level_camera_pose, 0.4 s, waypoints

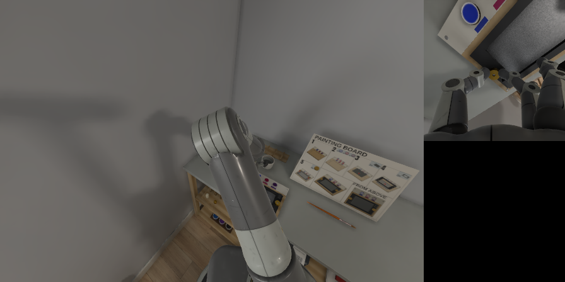R 188 758 477, 1 100 0, 11 0 -99, 17, tips 0 -22 174, 30 95 176, 0 19 177, -30 95 176. Base. Camera 807, 0 68 73, 100 0 0
R547689369501600500511500401017t500500500i500500500m500500500r500500500 B500500500

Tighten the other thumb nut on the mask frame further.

R546690369501600499511499401020t500497500m500502500
